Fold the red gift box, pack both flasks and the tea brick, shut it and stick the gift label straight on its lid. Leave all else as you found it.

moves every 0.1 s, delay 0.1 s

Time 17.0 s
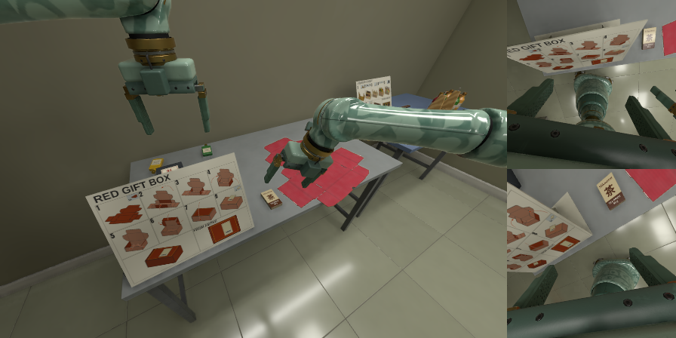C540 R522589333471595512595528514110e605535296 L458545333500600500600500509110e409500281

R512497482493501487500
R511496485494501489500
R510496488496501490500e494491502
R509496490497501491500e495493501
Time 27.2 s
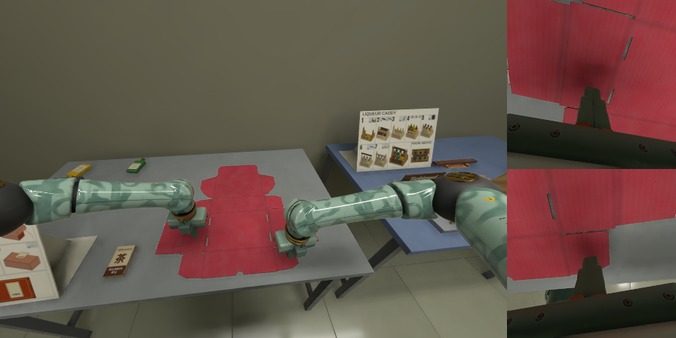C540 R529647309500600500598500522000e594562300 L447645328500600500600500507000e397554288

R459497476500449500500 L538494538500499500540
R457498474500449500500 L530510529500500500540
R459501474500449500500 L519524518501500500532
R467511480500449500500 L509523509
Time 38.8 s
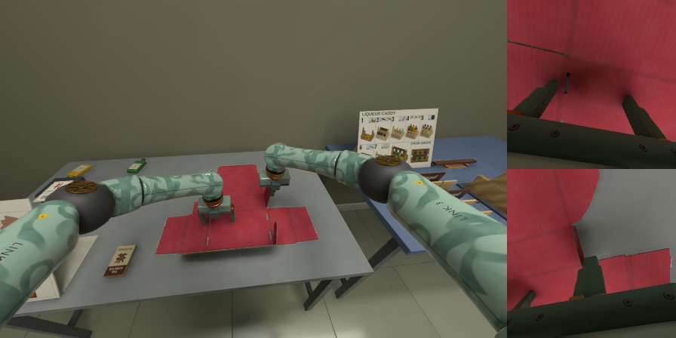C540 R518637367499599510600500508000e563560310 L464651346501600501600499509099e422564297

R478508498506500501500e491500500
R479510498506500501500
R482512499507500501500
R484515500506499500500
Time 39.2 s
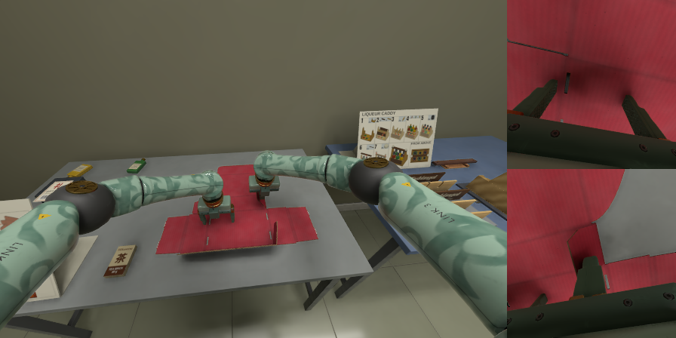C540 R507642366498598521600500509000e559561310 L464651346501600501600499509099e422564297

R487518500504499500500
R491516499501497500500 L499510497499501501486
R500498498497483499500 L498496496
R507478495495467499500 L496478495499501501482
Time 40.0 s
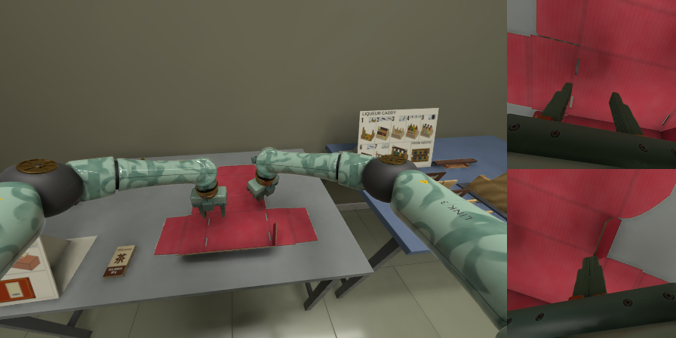C540 R504634357489599512574500568014e565559310 L462633341500600501600500509057e414552296

R488517458496459494537e495509498 L481476447
R490528465497459493540 L481490438499499500486
R494533475498459493533 L481502436
R497531484499462494500 L481511441499500500486
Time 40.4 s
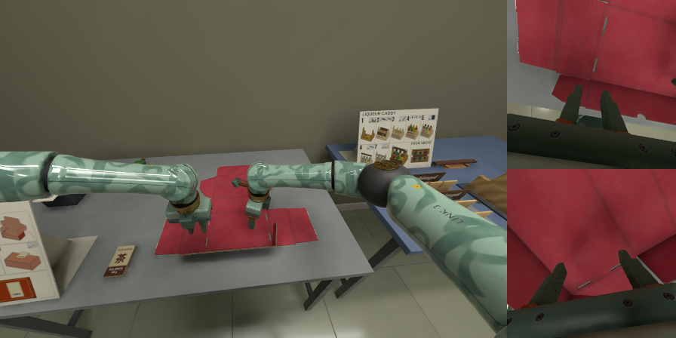C540 R500644341495600501519499598093e564562309 L454625317500600501600500509028e397540289

R499522492500477496500 L484526456
R500514497 L489540472499500500486
R500511500 L493543487
R500510500500500500500 L496538498
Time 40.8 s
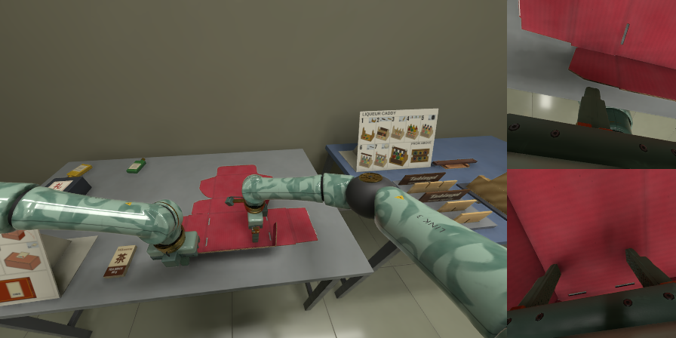C540 R500652338500600500490500600100e559569307 L448638301500600500600500509000e388546282

R500508500 L498523501
hold
hold
hold
hold
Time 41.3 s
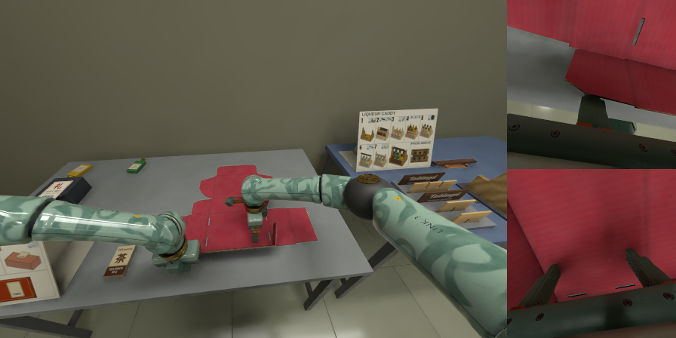C540 R499653338500600500490500600100e558570308 L447646301500600500600500509000e389553283

L500500501
L500500502
hold
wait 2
R500509500 L498501513
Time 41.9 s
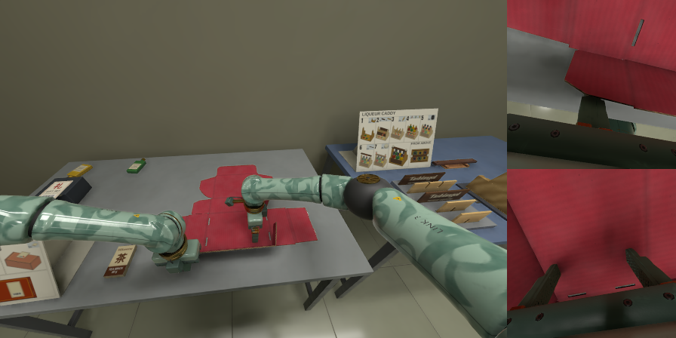C540 R499653338500600500490500600100e558570308 L447646302500600500600500509000e389553283

R500510500 L495502525
L492502528
L491501527
L495500527
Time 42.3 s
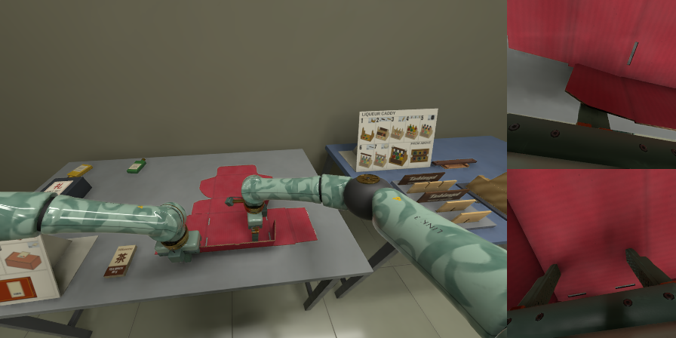C540 R499653338500600500490500600100e558570308 L445647310500600500600500509000e390553284

L500500527
L505500526
L510500524
L516501521
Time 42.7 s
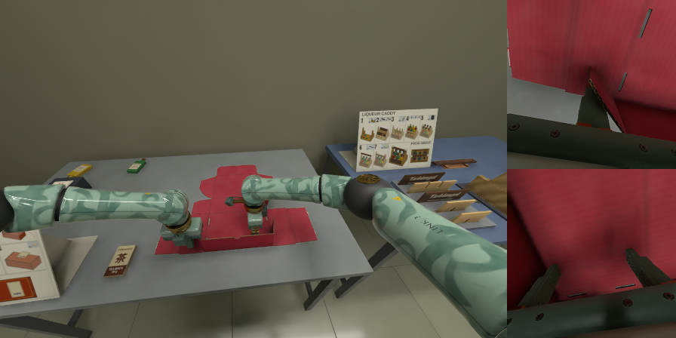C540 R499653338500600500490500600100e558570308 L445646321500600500600500509000e394554287

L520501518
L523500513
L524500507
L524501502
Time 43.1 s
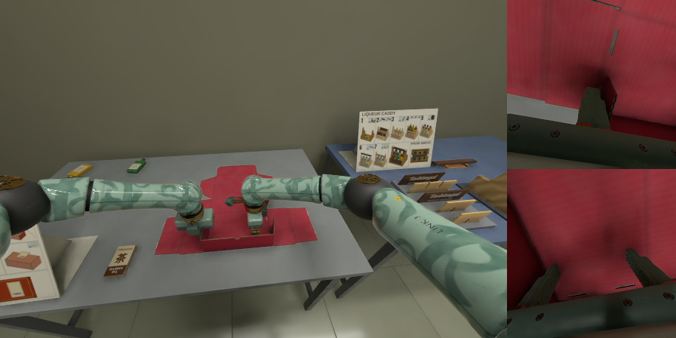C540 R499653338501600500490500600100e558570308 L453646328500600500600500509000e403556291

L523501498
L520500495
L517500492e511496505
L513500490
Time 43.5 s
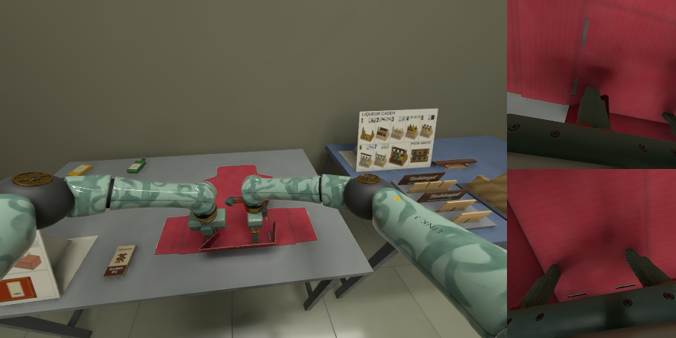C540 R499653338500600500490500600100e558570308 L463647327500600500600500509000e409556295

L509500492
L494500505501500500500
L478499520502500500500
L466498531502500500500
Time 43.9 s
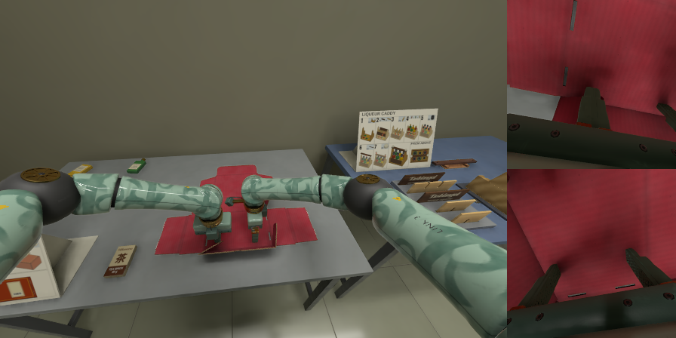C540 R499653338500600500490500600100e558570308 L466646325500600501600500509000e411555295

L460497536502500500500
L458497538502500500500
L457498539503500501500
L457501540503500501500
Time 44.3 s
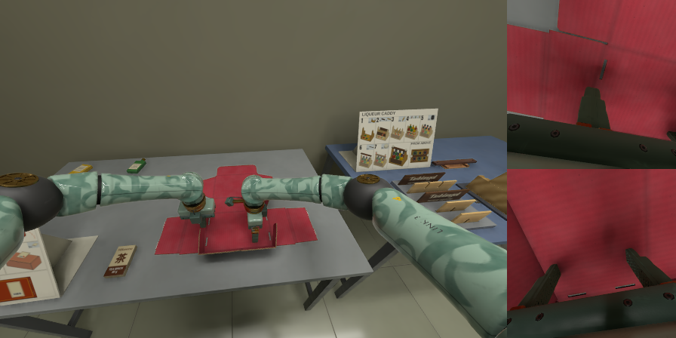C540 R499653338500600500490500600100e558570308 L450645340500600504600499509000e405556292

L461505538503500500500
L468510533503500501500
L476515527503500501500
L487516516
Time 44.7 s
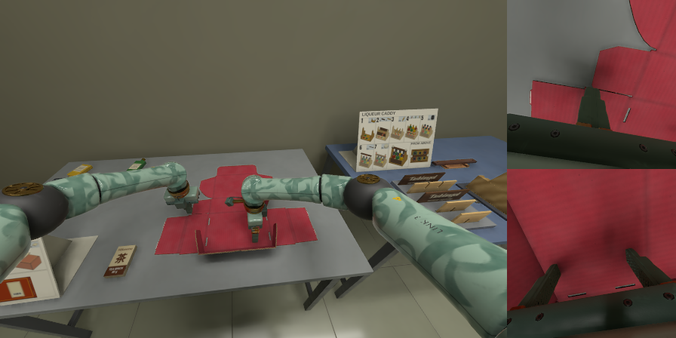C540 R499653338500600500490500600100e558570308 L434646355500600508600499509000e406561292

L496514506
L501509502
hold
hold
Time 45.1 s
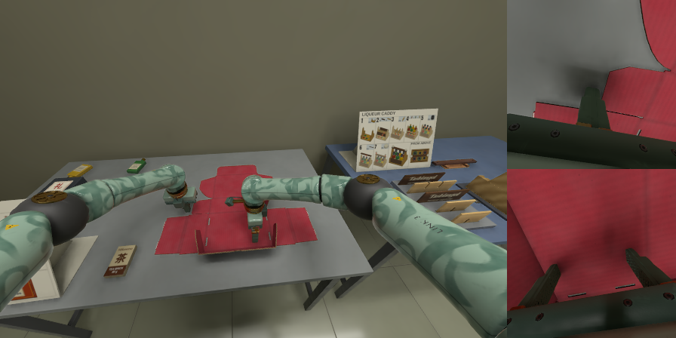C540 R499653339500600500490500600100e558570308 L429652360499600510600500509000e411566293

L507501502
R500511500 L513500502
L511498502
L506496501
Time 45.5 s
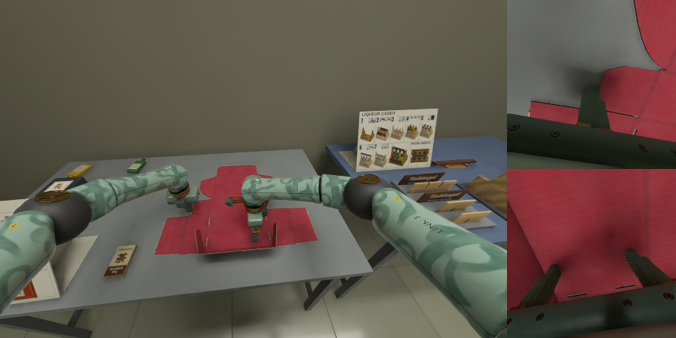C540 R499653338500600500490500600100e558570308 L431652360499599510600500509000e412566293

L506494501
L506493501
L507491502
L508489502
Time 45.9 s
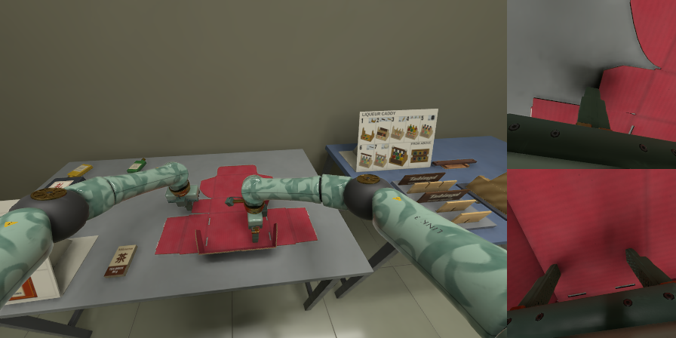C540 R500653338501600500491500600100e558570308 L432649360498599510600501510000e411564293

L509487502e497488502
L511486502
L513486502
L515486502
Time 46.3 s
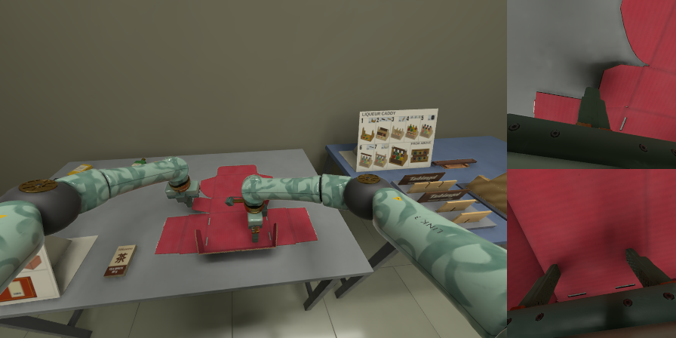C540 R500653338501600500491500600100e558570308 L434643361498599510600501509000e410560294

L517487502
L519489502
L519492503
L519496503
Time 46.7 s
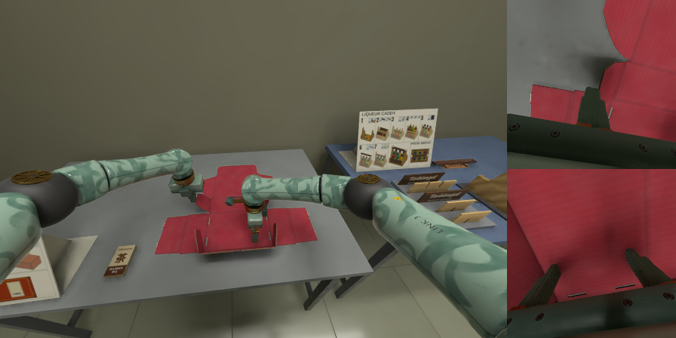C540 R499653339501600500491500600100e558570308 L439636361498599510600501509000e411556295

L518500503
L518505503501500500500
L520507503503500500500
L522507503506500500500
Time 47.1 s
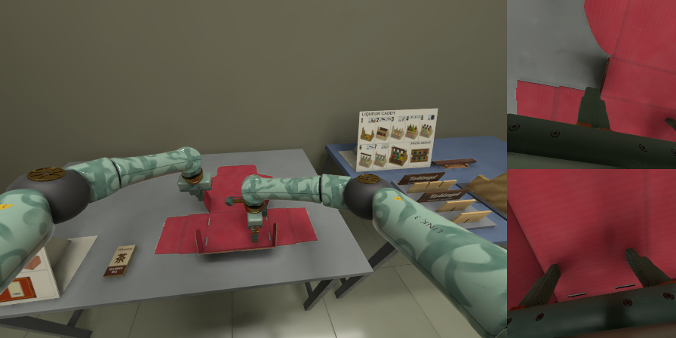C540 R499653338500600500491500600100e558570308 L447636362499599511600500509000e416556297

L522508503507500500500
L520510503506500500500
L518513502506500501500e510502502
L516515502506500501500e510504501
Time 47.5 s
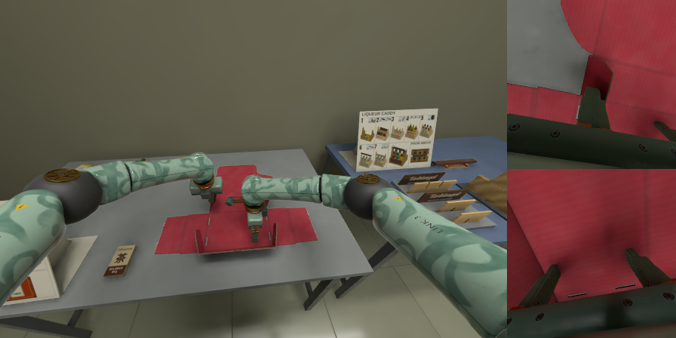C540 R499653338500600500491500600100e558570308 L456638363498598519600500509000e419558298

L513518502504500500500e511509500
L509518502501503500500
L502506502498515502500
L497493501496527504500
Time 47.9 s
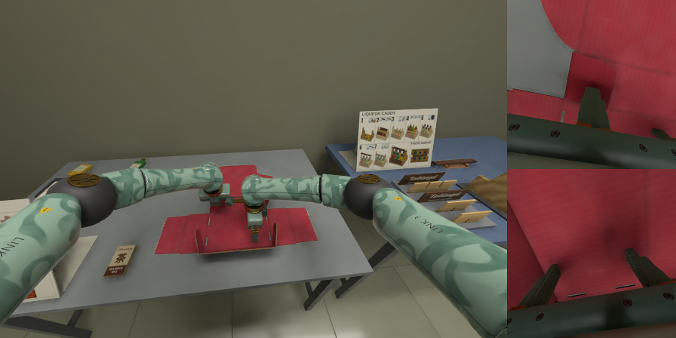C540 R499652338500600500491500600100e558570308 L463646363498597526600500508000e425561298

L493486501496532505500
R499510500 L492484501496533505510
R497504499 L491482501495534504500
R493497498 L491481501495534505540
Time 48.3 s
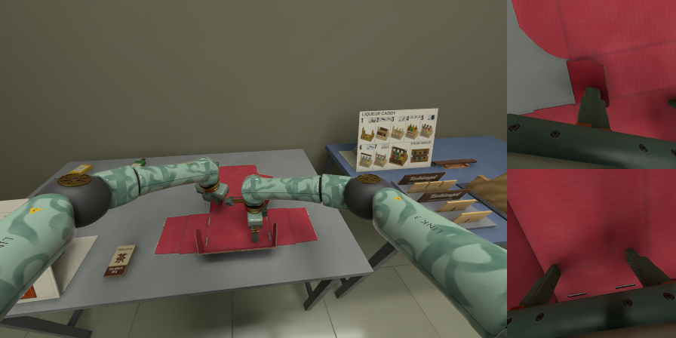C540 R499652338501600500491500600100e558570308 L461641363501598521593507463001e421560297

R487492497 L491480500496533505533
R485489498 L490479499496533505538e497490501
R483491497 L489481498495534505500e499491501
R482495497 L488485499495534505538e500495501
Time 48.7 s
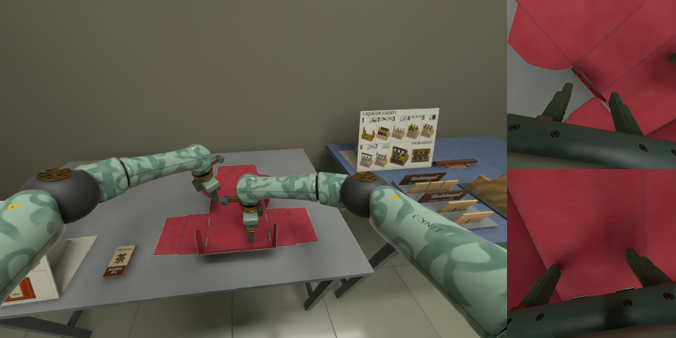C540 R495650337500600500490500600100e555568308 L457632363503599513561509422071e418556297

R481499497 L488490499496533505500e500498500
R482502498 L488497499496531505500
R485506498 L493513499498519503500
R488510498 L498529499499506501500
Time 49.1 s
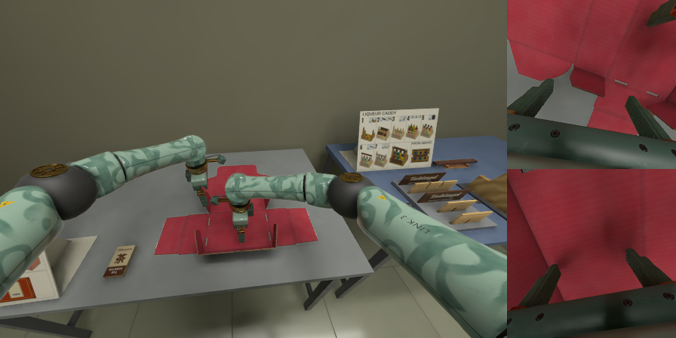C540 R488649336500600500490500600100e548569307 L452627362501600507521506402109e418555297

R493512499 L500536499
R498511499 L500533499
L501520499501500500500
R500507499
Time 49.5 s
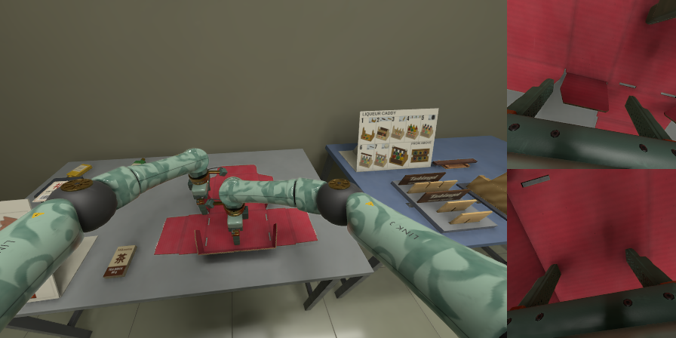C540 R483653336500600500490500600100e543571305 L451641362500600505509505401109e424564297

hold
hold
R500509499 L500499495
R500512499 L501497490499500500500
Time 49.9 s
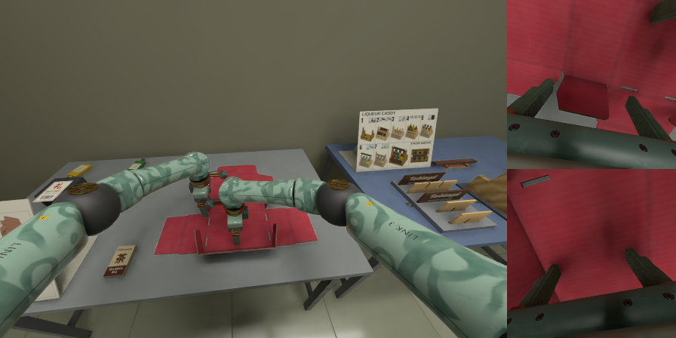C540 R483653336500600500490500600100e542571305 L451643362500600505509505401109e424565296

L500493490497500500500
L500490492496500500500
L501488490495500499500
L502486486494500499500e492488501
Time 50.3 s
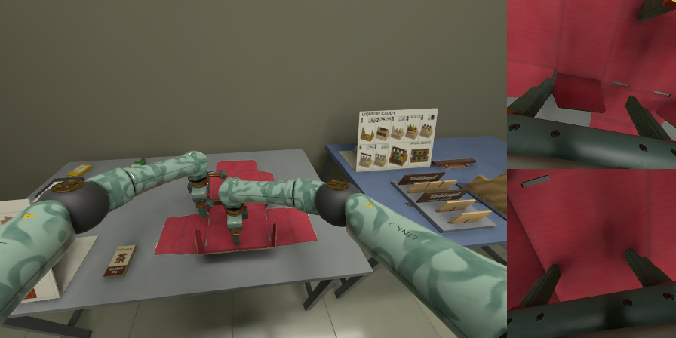C540 R483653336500600500490500600100e542572305 L451640359499600504509504400110e419563296

L502486483493500499500
L502487480491500499500
L502488478490500499500
L502490476489500499500
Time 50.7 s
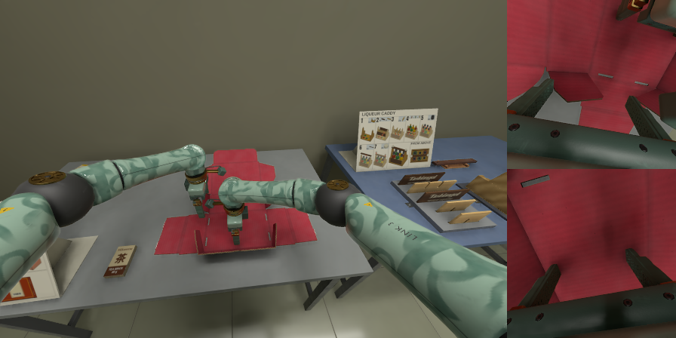C540 R483653336500600500490500600100e542572305 L451632353500600496510496401110e415557296

L502492475488500499500
L502494474489500499500
L502499474492500499500
L502502474
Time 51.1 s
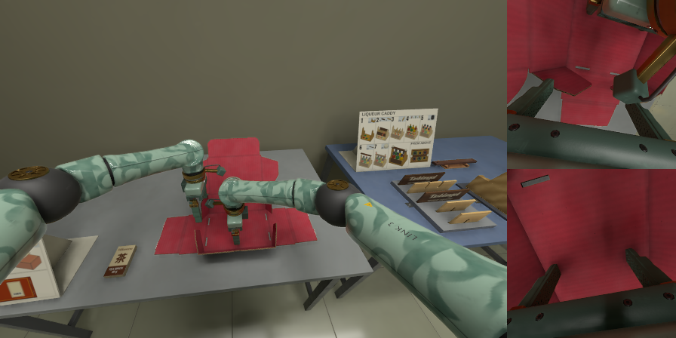C540 R483653337500600500490500600100e542572305 L452627343501599483509483402110e411554295

L501504474495500499500
L500506477494500499500
L499508485498500500500
L499508493504500501500
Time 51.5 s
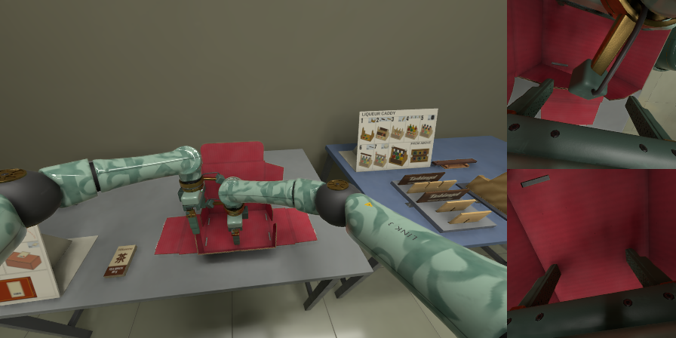C540 R483653337500600500490500600100e542572305 L453628333502598479509479403110e405554293

hold
hold
L500502500
hold
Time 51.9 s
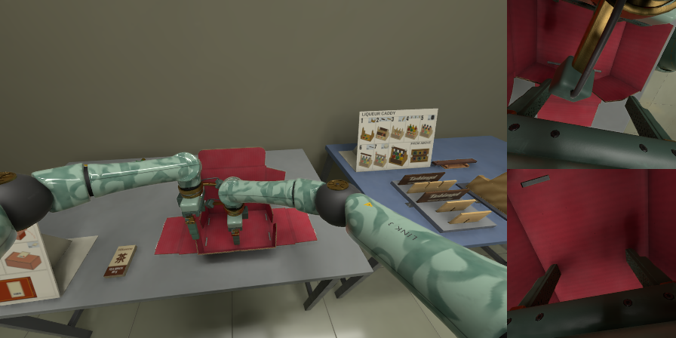C540 R483653337500600500490500600100e542572305 L453629331501598483509483402109e403554292

L500502500500500500500
R500513500 L499504501503500500500
L499506502505500500500e495498498
R500514500 L499506505504500500500
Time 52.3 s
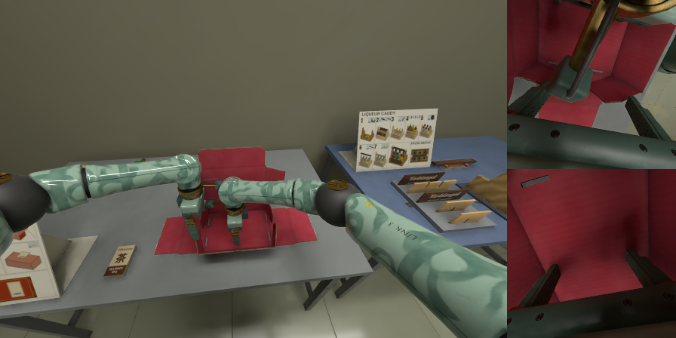C540 R483653337500600500490500600100e542572305 L453630331501599487509487401109e402554292

L499506508502500500482
L499507510502500500500
R501511499500500501493 L498509510503501500476
R502496499 L498511509505501501500
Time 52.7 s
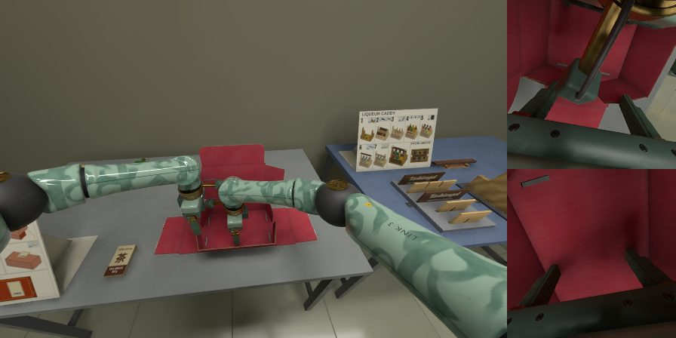C540 R483652337500600500490500600100e542572306 L453631334501600493509493401077e401554292

R505476499500500500474e514481509 L499511508506500501489
R508454502e520467514 L499511505
R513446501500500500482 L499509501500500500490
R529452502 L501509501
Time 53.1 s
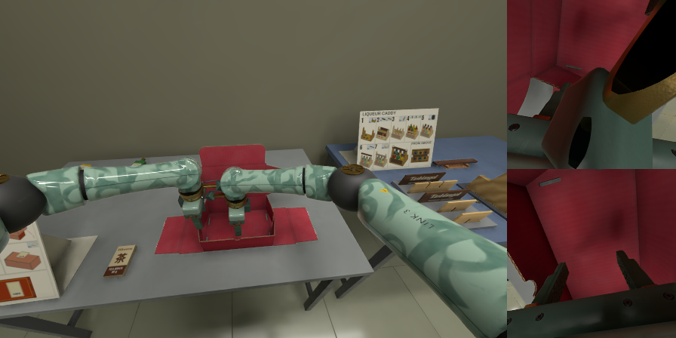C540 R486639336500600500490500600060e548564309 L453632336500600501509501400050e401554291

R547463504500500500489 L503507501499500500496
R560479506 L505507501
R566494508 L505507500
R561509508 L503507500
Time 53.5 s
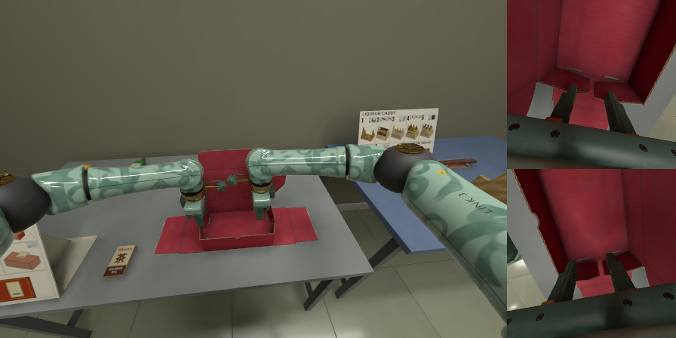C540 R507626337500600501491499600044e569553311 L454632336499600501509501400043e402555291

R552519508
R532529508
R512534507
R502524504
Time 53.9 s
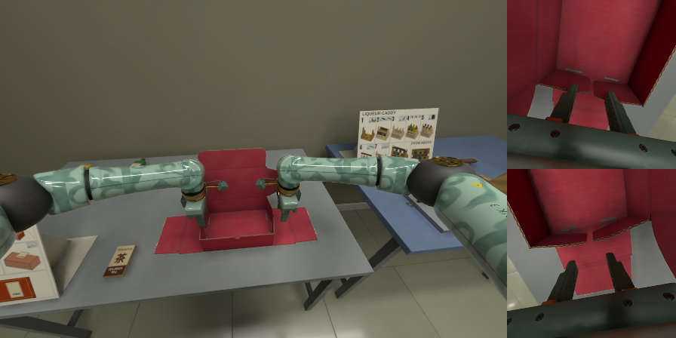C540 R525636341500600500490500600044e585558306 L454632336499600501509501400043e402555291

hold
hold
hold
hold
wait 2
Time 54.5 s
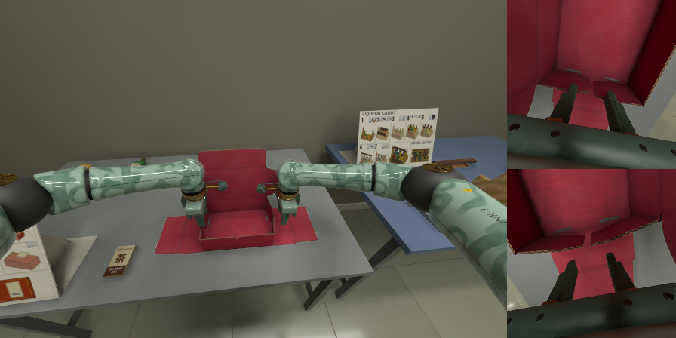C540 R525640341500600500490500600044e584561306 L454632336499600501509501400043e402555291

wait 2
R485500500 L500508500
R471500499500500500508
R468500498e474499507
R472500498500501500523
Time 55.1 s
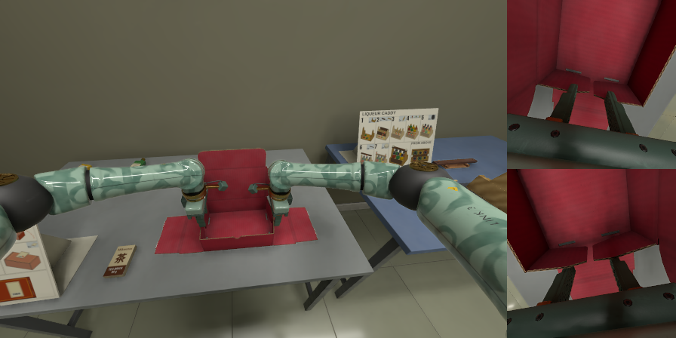C540 R518640341500600500490500600052e579562307 L455633337499600501509501400042e403555291

R475500498
R477501498500500500524
R479500499
R482500499500500501510
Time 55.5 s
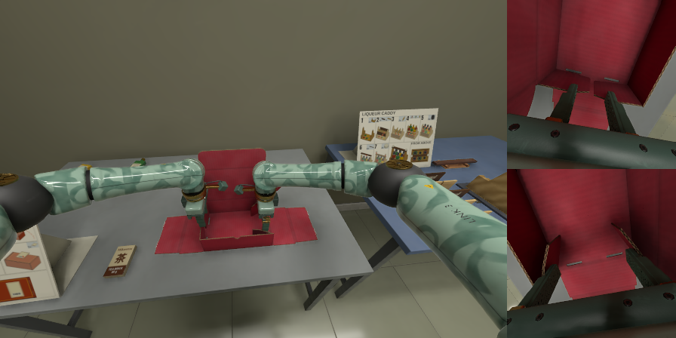C540 R507640340501600500491500600099e569562309 L454633337499600501509501400042e403555291

R486500499
R489501499
R493501500
R499500501500500500490
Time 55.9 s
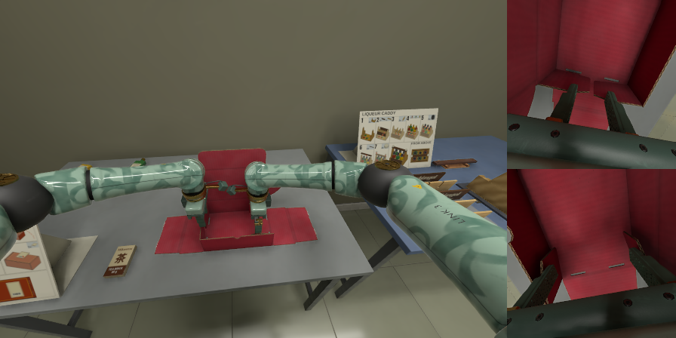C540 R501640339500600500491500600110e564562310 L454633337499600501509501400042e403555291

R514500502500500500482
R530500504500500500490
R540501505500500500490
R544501505500501500460
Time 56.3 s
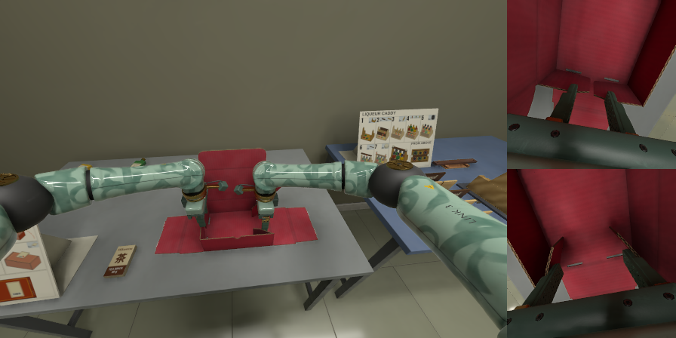C540 R510640340499600500491500600098e569562309 L455633337500600501509501400042e403555291

R544500500499509500460
R541500495499520500460
R541501496500532499460e532490490
R544502499499541499477e532490488
